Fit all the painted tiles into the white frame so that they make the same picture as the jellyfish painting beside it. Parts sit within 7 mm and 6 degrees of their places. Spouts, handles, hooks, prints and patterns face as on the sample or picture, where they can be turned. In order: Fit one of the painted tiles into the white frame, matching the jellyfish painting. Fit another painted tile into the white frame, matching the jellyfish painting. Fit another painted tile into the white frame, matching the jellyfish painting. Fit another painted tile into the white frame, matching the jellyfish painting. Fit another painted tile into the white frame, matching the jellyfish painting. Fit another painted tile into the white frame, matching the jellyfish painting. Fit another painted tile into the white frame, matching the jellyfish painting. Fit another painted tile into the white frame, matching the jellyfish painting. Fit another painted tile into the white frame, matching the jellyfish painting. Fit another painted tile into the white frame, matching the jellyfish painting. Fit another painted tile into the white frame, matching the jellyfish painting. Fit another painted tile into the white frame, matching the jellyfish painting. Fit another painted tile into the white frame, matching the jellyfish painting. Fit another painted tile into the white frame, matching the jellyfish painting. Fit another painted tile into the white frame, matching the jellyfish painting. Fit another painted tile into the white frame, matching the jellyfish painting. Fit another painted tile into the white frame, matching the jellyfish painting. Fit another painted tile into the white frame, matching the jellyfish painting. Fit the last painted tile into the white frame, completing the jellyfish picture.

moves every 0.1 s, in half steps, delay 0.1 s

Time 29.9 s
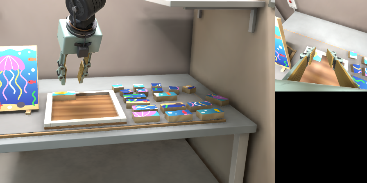C518 R442585538474581553590500544051e450414437

R521496515491478495500
R521492515491478495500
R525494518493476492500
R527496519493472492500
R530496520490470491500
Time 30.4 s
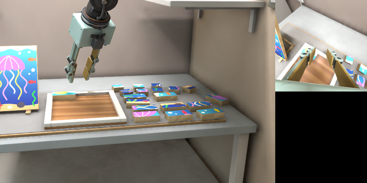C518 R448583542469586541580500561051e455417438

R537496526489464489500
R543496532488458486500
R549500536488452481500
R550502538489448479500
R550504538490444476500
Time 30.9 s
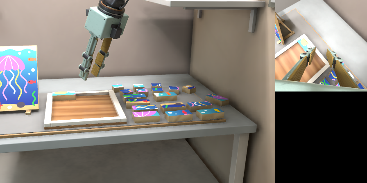C518 R458582549468593520554500584051e459428445

R553508539492442475500
R553510541496440474500
R554514543499438470500
R552520542502438469500
R548530539505438470500
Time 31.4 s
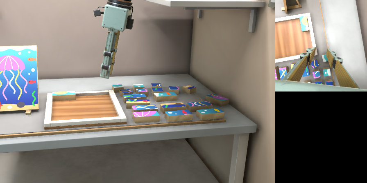C518 R473584559484599500504501600051e459447457

R540536529505452476500
R522538517505472485500
R506530509
R499520503503496497500
R496510502
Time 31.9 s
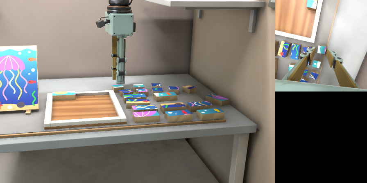C518 R481591565499600499470501595051e457457462

hold
R497500499
hold
hold
hold
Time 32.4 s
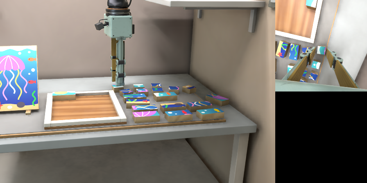C518 R481593565500600500469500595051e456457462

hold
R500504500
R498510501
R498512501
R499512503
R501510502
R500512500
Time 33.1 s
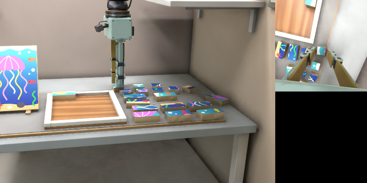C518 R481595565500600500469500595051e456458463

R500510500
R500510500
hold
hold
hold
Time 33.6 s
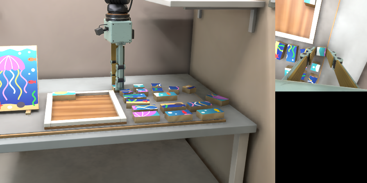C518 R481598565500600500469500595051e456459463

R500500500501500502482
hold
R500500500500500500500
R500500500
hold
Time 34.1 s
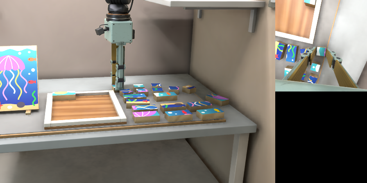C518 R481597565499600500469500595041e457459463

hold
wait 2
R500494500500500500490
R500484500
R499464498
R497452497500494500500
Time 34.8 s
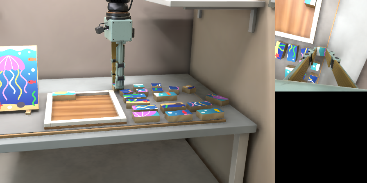C518 R481595565500600500469500595038e456458463

R490450491500472500500
R483462485500448500500
R478472479498436501500
R476482478497432499500
R475486476497432499500
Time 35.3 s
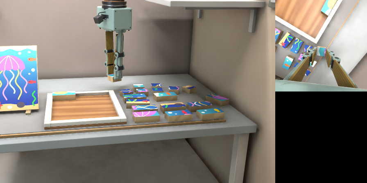C518 R477585562500600501437499577038e454448459

R476488478498430501500
R478488477498430501500
R476492478498432501500
R476494478498432501500
R476492478498430501500
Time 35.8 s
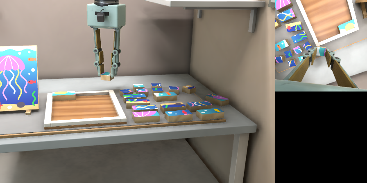C518 R470583555500600500402500520038e449439455

R475494476498430501500
R475496476498430501500
R476496478498432501500
R478496477498432501500
R478500477498430501500
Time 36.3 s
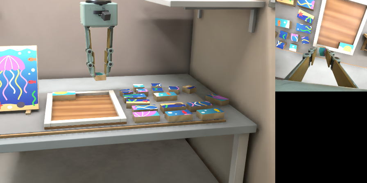C518 R465581550500600500407500464038e447434452

R476498478500430500500
R474498478500430500500
R475500476498430501500
R476502478498432501500
R478502477498432501500
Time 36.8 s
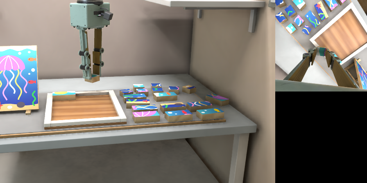C518 R458581544500600500447500415038e443428449

R477504475498430501500
R478508477500430500500
R476514478498432501500
R476520479498438501500
R484526487498456501500
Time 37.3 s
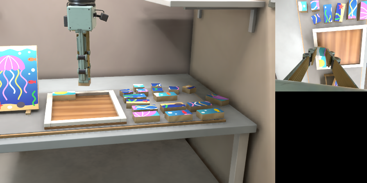C518 R452584538500600500506500400038e440425447

R493526492500478500500
R498518496
R499510498501498502500
R500504500
hold
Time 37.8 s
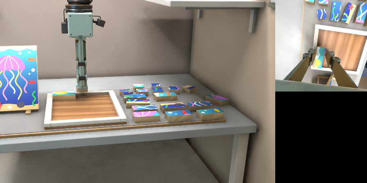C518 R451588536500600500521500402038e439426448

hold
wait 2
R500504500
R500506500
R500510500501500497500
R500510500
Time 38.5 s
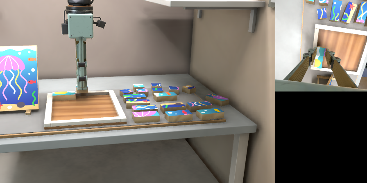C518 R451589536500600500521500402038e439427449

R498512501
R498512501
R496510502
R497510503
R498510505
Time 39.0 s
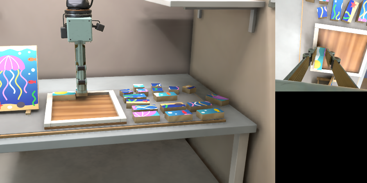C518 R450592537501600500521500402038e438428450

R499512503
R498512501
R500512500500500500510
R500508500500500500505
hold
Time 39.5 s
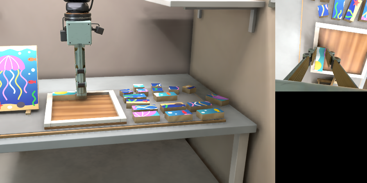C518 R450595537501600500521500402038e438430451

hold
hold
hold
hold
hold
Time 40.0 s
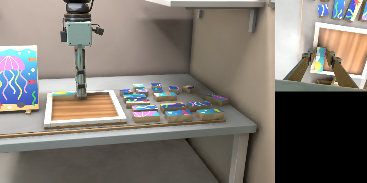C518 R450595537501600500521500402043e438430451

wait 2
R500494500
R502486499
R505470502
R516460508499500498500
R546454529501502493500
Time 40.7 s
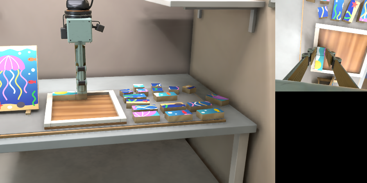C518 R450591537501600500521500402043e438429450

R577458546502502488500
R600468559503504486500
R606480563502504484500
R611492565503504481500
R612500567505504481500
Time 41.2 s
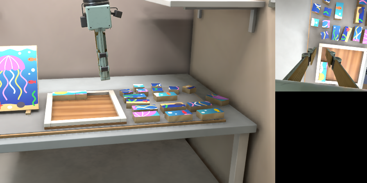C518 R472583550511599501519499402043e445432451

R608508564505504481500
R606514563507502480500
R590528556506502483500
R571536542507502484500
R543538526
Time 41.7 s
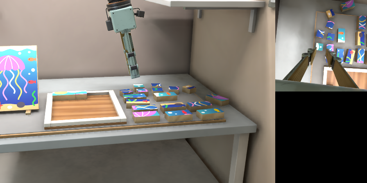C518 R499587566524597502515499401043e455453461

R517532510
R502520504
R498512501
R498504501501500497500
hold
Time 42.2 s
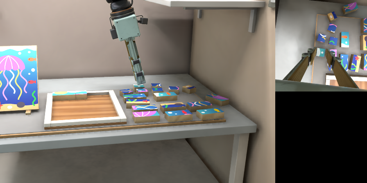C518 R502592568527596504515500401043e455456462

hold
hold
R500502500
R500506500
R500510500
R500512500
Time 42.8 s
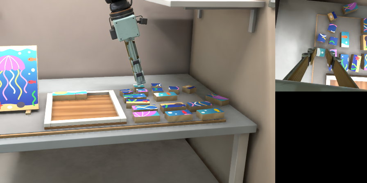C518 R502592568527596504515500401043e455456462

R499512498
R499512498
R500510500
R500510500
R500510500
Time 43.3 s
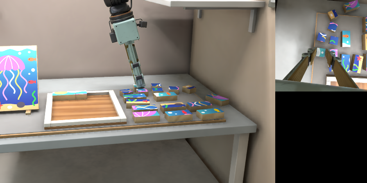C518 R501595567527596504515500401043e455458463

R500508500
hold
hold
R500498500500500500489
R500500500
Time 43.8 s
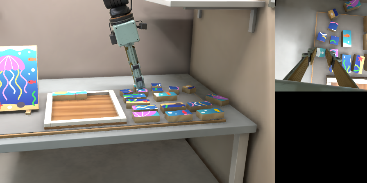C518 R501597567527596504515500401043e455458463

hold
hold
hold
hold
R500502500500500500490
hold
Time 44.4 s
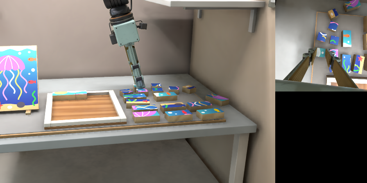C518 R501597567527596504515500401038e455458463

hold
R500496500
R500486500
R500468500
R497452497
R481446484
R457448470500498500500
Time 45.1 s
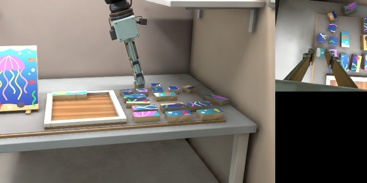C518 R501591567527596504515500401038e455455462

R431456453
R416468442498496501500
R406478435496496502500
R406486433494496502500
R401496432494498502500
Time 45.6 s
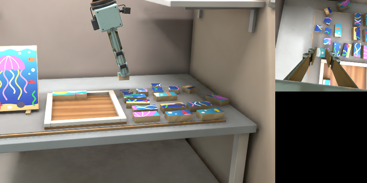C518 R484581555528596507519502402038e444434453

R406504435494498502500
R418518443496498502500
R436526455
R462532476497500503500
R485526491
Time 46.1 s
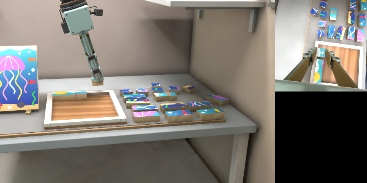C518 R461584539528596507521501402038e431423447

R497520499
R500512500
hold
hold
hold
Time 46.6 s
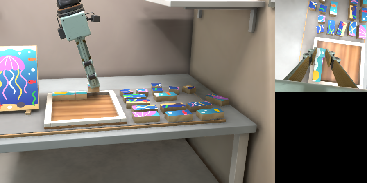C518 R460588539527596506521500402038e431425448

hold
R500506500
R500510500498498501500
R500512500
R498512501
R498512501
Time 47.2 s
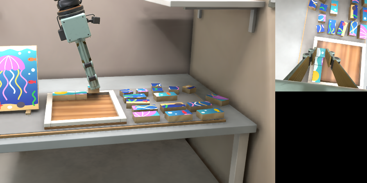C518 R460589539526596505522500402038e431426449

R498512501
R496510502502500499500
R497510503
R497510503
R498512501
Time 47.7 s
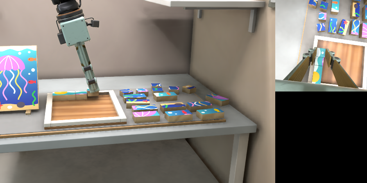C518 R460592539527596506522500402038e431427450

R498512501
R500510500500500500510
R500506500500500500505
R500504500
hold
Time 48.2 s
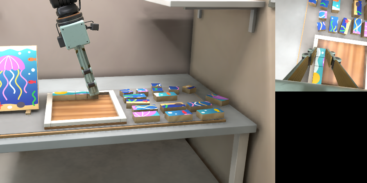C518 R459595539527596506522500402047e431429451

hold
hold
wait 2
R500492500
R502484499
R507470497499500498500
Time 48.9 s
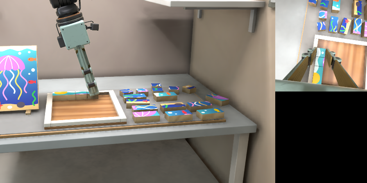C518 R459594539527596506522500402043e431429451

R520462492500500496508
R554460478501498491500
R591464465503498486500
R616474457505498481500
R621478453504496479500
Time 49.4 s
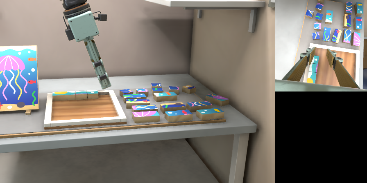C518 R473585534534594508523500403051e434422446

R620486451504496477500
R625490451505498476500
R623494452505498476500
R623498452505498476500
R619498453505498476500
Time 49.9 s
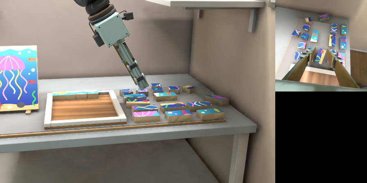C518 R505582521549586514526501404051e446416440

R619500453505498476500
R620504455505498474500
R622508455505498474500
R622512455505498476500
R619516453506498478500
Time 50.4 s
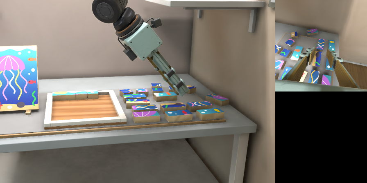C518 R535583510563575520529500404051e461417437

R606524459507498480500
R586530467505498481500
R554530480
R527530491501500493500
R507520497
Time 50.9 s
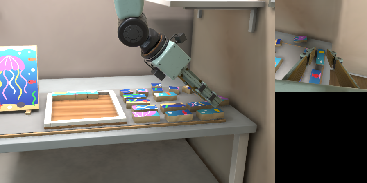C518 R557589501572566524531500405051e476425437

R500516500
hold
hold
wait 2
R500504500
R500510500499500498500
